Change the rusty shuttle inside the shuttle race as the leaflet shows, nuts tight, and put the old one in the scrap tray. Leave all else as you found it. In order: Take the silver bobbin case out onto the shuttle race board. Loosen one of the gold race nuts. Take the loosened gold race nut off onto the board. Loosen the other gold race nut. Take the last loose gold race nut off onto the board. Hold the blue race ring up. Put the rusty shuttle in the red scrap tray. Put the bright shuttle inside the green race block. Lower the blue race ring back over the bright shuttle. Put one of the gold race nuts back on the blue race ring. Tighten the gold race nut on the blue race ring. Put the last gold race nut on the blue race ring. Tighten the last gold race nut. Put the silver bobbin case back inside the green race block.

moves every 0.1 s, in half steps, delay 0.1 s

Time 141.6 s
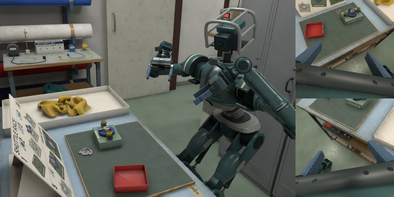C523 R517618595480566427404503529110e515633689 L549602493425566501517518597110e641615466

hold
R500494500 L500496500
R500482500e500482500 L500482500e500482500
R500466500e501466502 L500466500e500464500
R500454500e499456498 L500452500e497456499
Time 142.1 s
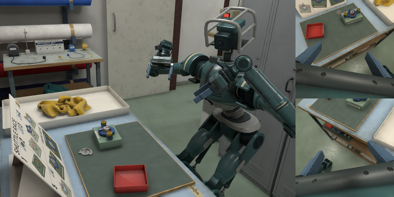C523 R517615595480566427404503529110e515631689 L549599493425566501517518597110e640614466

R500448500e494452494 L500448500e492454498
R500454500e496456498 L500454500e496458501
R500460500e500460500 L500462500e498462501
R500460500e500460500 L500460500e500460500
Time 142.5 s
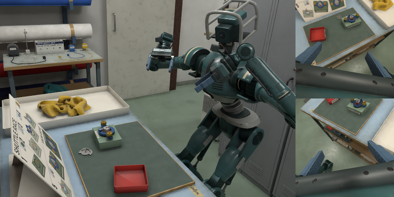C523 R517604595480566427404503529110e514621688 L549589493425566501517518597110e639604466

R500464500e502462503 L500464500e504460499
R500478500e508472509 L500478500e513466501
hold
hold
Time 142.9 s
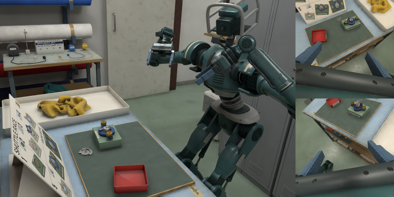C523 R517598595480566427404503529110e515613689 L549583493425566501517518597110e640596466

hold
hold
hold
B503501500
B511503500
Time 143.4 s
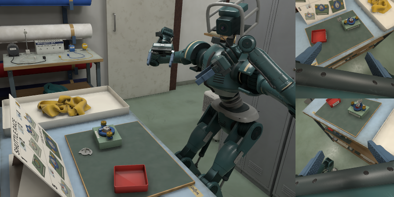C523 R517598595480566427404503529110e515613689 L549583493425566501517518597110e641595466

B524505500
B537508500
B547511500
B554513500
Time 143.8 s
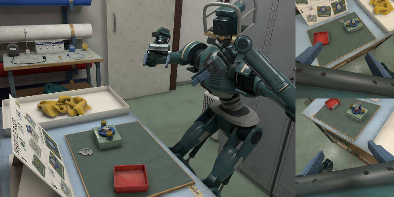C523 R509598589480565427404503529110e508613683 L542582487425566501517518597110e634595460

B558514500
B558514499
B555513499
B549511500
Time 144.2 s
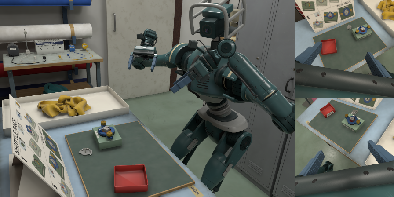C523 R490598572480566427404503529110e489613666 L523583470425566501518518597110e614595443

B540509500
B528507500
B516504500
hold
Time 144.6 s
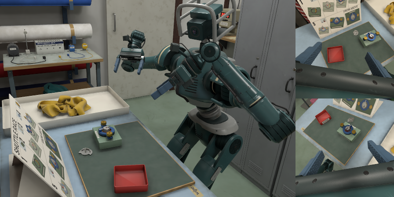C523 R476598559480566427404504529110e475613653 L508583457425566501518518597110e600595430

hold
hold
hold
hold
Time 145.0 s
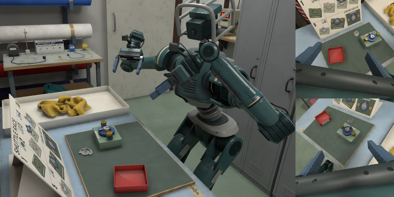C523 R475598559480565427404503529110e474613653 L508583457425566501518518597110e599595430

hold
hold
R494508484502500499460 L493516490503496498460
R488520464503502498460 L486534478506492494460
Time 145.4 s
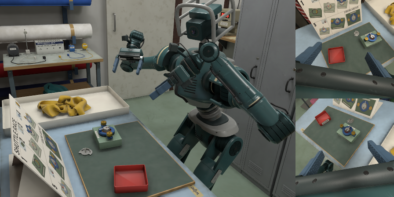C523 R475598558480566427404503529109e474613653 L508583456425566501517518597110e599595430

R479532440508508494460 L478556464513478484460
R472542422516512492460 L473572456519462475460
R467548411519516489460 L468582449522454471460
R468550408521518488500 L468584449519450471460
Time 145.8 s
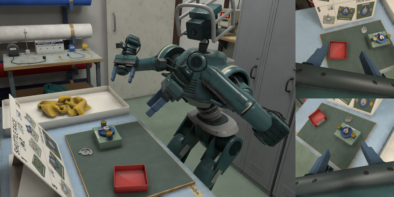C523 R470607544479573435407505536073e465614638 L502596448436576495498506600075e596598429

R470550407521518488500 L471584452517448472460
R470552407521518491500e485504390 L474586457514446474461
R469556410522518493500e494504393 L481592467509444477500
R471560413522518493500e502504402 L488592479506448479500
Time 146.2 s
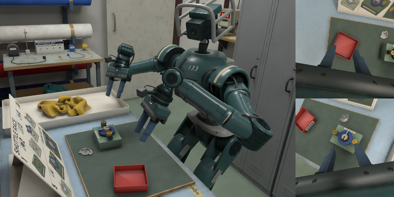C523 R463619524477584451413505549047e459615613 L496616438458589483459497591039e584602429

R476570427519520492500 L495572489503466486500
R482580444516518494500 L498548497501484494500
R489570469511512498500 L500526500
R494550487
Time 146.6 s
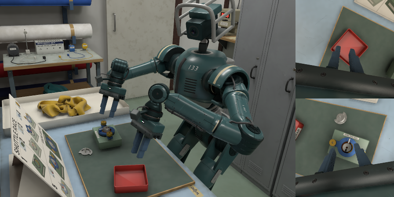C523 R458634509476591467420501560047e460616595 L495630436470593477440500580022e579606430

R498526497502502499500 L500500500500500500500
hold
R500502500500500500500
hold
R501502502
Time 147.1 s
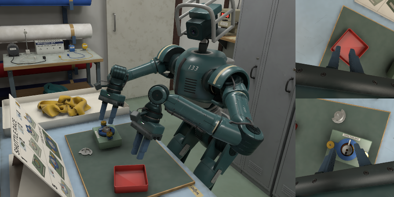C523 R458639509475592469421500561047e461619594 L495630435470593477440500580022e579607430

R502512503
R501526504
R501534504
R499534503500498500500
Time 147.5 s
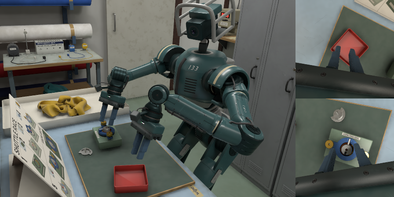C523 R458642509475592469421500561047e462620595 L495630436470593477440500580022e579607430

R501528502
R500520500
R500510500
hold
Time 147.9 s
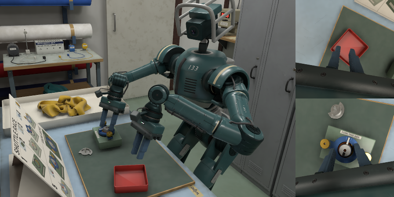C523 R458648510476592469420500561047e462623597 L495630436470593477440500580022e579607430

hold
R500500500500500500460
R500500500500500500460
R500500500500500500460
R500500500500500500463
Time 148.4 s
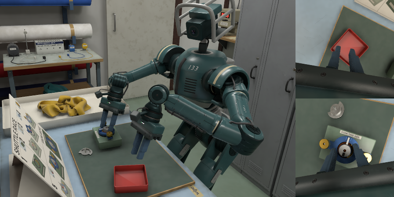C523 R458649510476592469421500561037e463623597 L495630436470593477440500580022e579607430

hold
hold
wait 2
R500482500
R500464500
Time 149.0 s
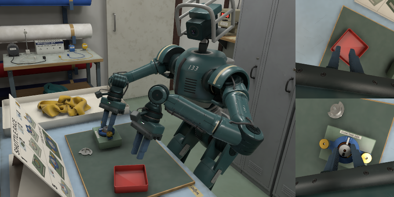C523 R458649510476592469421500561030e463623597 L495630436470593477440500580022e579607430

R502452499
R509450499
R536460493500496500500
R570474487500492500500e497474473
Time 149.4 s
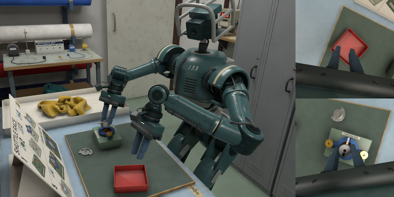C523 R458639510476592469421500561030e461619595 L495630436470593477440500580022e579607430

R592488482500490500500e500474467
R599500480502486499500e502474463
R598522481502486499500e506490465
R585542484499486498500
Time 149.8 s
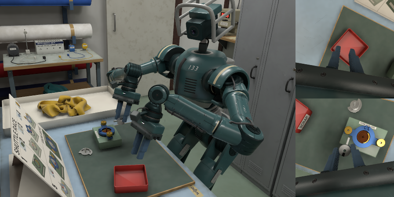C523 R477636506478592467416500554030e461614588 L495630436470593477440500580022e579606430

R562566488499486498500
R538580492500488500500
R518568495500492500500
R506546498
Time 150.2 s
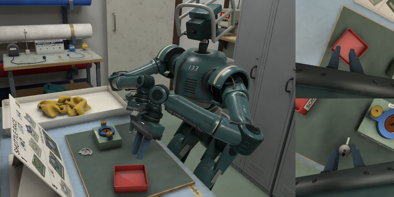C523 R491650503481592465411499546030e464620584 L495630436470593477440500580022e579607430

R500524500
R500508500
hold
hold
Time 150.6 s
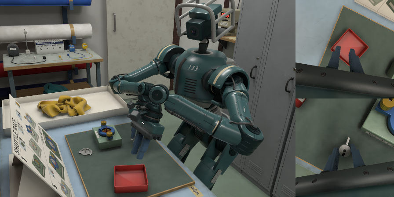C523 R492656502482592465410500544030e465623585 L495630436470593477440500580022e579607430

R500508500
R500514500
R498516501
R498514501500500500516
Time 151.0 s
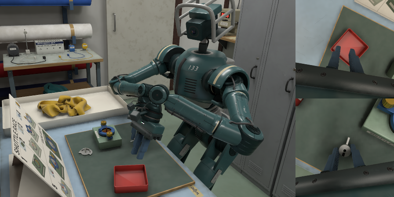C523 R492658502482592465410500544030e465624586 L495630436470593477440500580022e579607430

R500508500
hold
hold
hold
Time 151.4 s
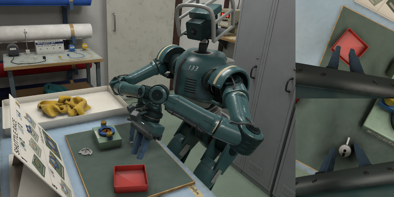C523 R492660502482592465410500544046e465624586 L495630436470593477440500580022e579607430

R500500500
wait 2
R500484500
R498466501501504497490
R495448503501524487500
R487436506502548477500
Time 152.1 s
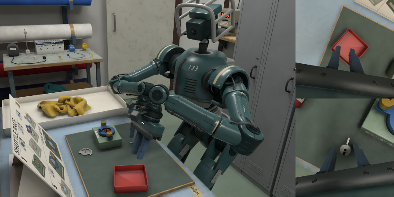C523 R492654503483592465412502548038e465623585 L495630436470593477440500580022e579607430

R473440513503564472500e492466488
R460450519506574470500e477440508
R448468527507580471500e474436522
R441486530507580471500e481460529
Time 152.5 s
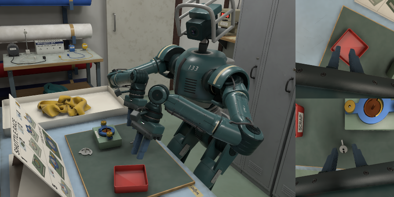C523 R485642506487596475449515584036e462615584 L495630436470593477440500580022e579607430

R436496530508582473500e485470532
R434500532509582477500e489476527
R437500532511582481500e491478523
R437502532512582482500e492474520
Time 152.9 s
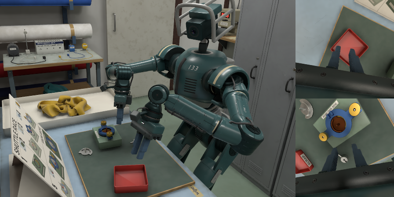C523 R471641513494599487512514598036e459607591 L495630436470593477440500580022e579607430

R436502530514582486500e492468517
R436502530514576488500e493466512
R449502524510552493500e496480512
R462504518505526497500
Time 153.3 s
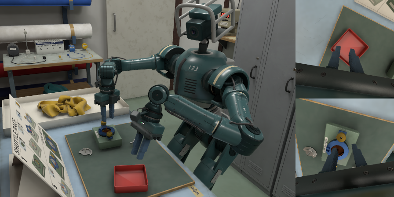C523 R457642520500600498565501576036e457601595 L495630435470593477440500580022e579607430

R481504511502510499500
hold
hold
hold
hold
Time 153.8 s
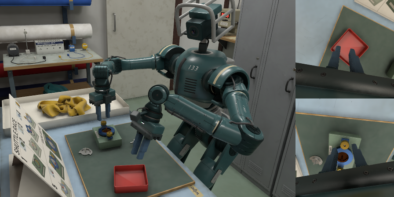C523 R453642522501600500571500570036e457600596 L495630436470593477440500580022e579607430

R500518500
R497534499
R497536499
R500528500
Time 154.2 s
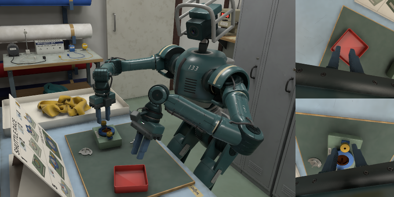C523 R453647522500600500571500571036e457602597 L495630436470593477440500580022e579607430

R500514500
hold
hold
R500500500500500500477
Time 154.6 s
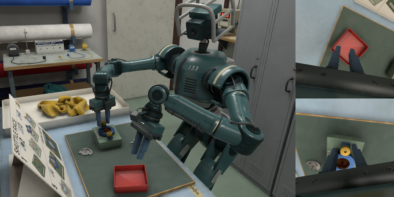C523 R453649522500600500571500571036e457604597 L495630436470593477440500580022e579607430

hold
hold
hold
L500500500
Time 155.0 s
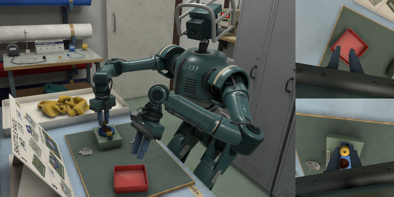C523 R453649523501600500571500571021e457604597 L495630436470593477440500580022e579607430

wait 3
R499500498499456503500
R499500498499414503500
R499500498499400503500
R499500498498398501500
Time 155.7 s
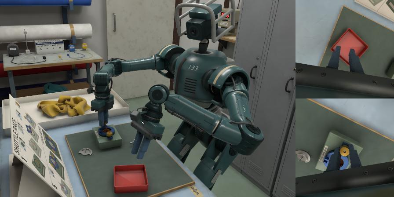C523 R453649523501600501536499593021e457603597 L495630436470593477440500580022e579606430

R498500497497398502500
R498500497497396502500
R498500497497398502500
R498500497497398502500
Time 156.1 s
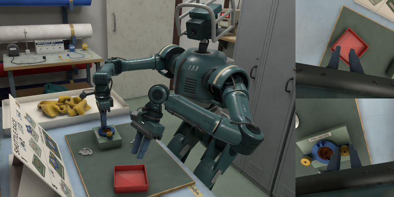C523 R453649523500600501460499592021e457602597 L495630436470593477440500580022e579606430

R498500497497398502500
R499500496497398502500
R499500496497398502500
R499500496496398501500
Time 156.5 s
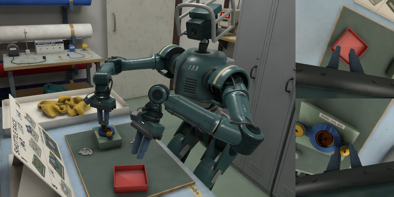C523 R453649523500600501407500537021e457601597 L495630436470593477440500580022e579606430

R499500496497398499500
R499500496498398501500
R499500496498398501500
R501500497497396502500
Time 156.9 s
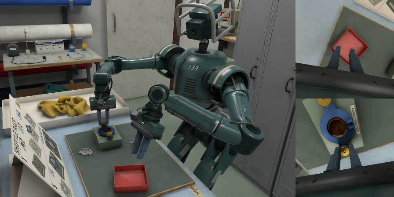C523 R453649523500600501408501461021e457600597 L495630436470593477440500580022e579607430

R501500497497398502500
R501500497498398501500
R501500497498398501500
R501500497498398501500
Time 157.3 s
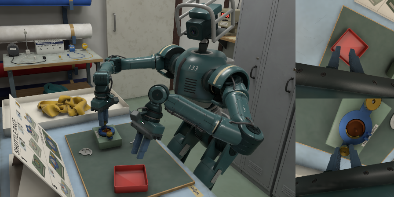C523 R453649523500600501462501408021e457599597 L495630436470593477440500580022e579607430

R501500497497398502500
R501500497497398502500
R501500497498396501500
R501500497497396499500
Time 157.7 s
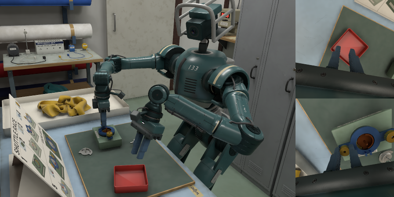C523 R453649523500600501538501407021e457599597 L495630436470593477440500580022e579606430

R501500497497398499500
R501500497498404501500
R501500497498434501500
R501500497497478499510
